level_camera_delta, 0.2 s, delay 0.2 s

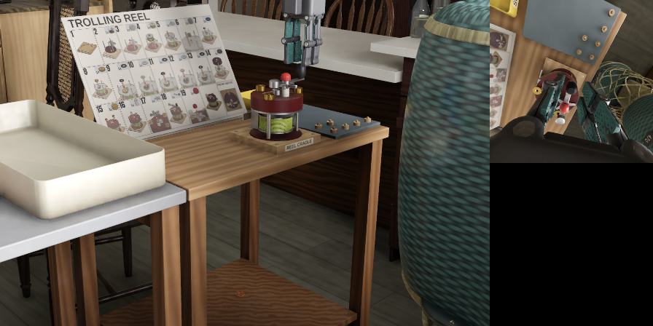R 127 284 1551, -1 100 0, 76 1 -65, 34. Camera 473, 0 33 95, 100 -1 0

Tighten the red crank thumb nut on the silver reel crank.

R501520500500499500500
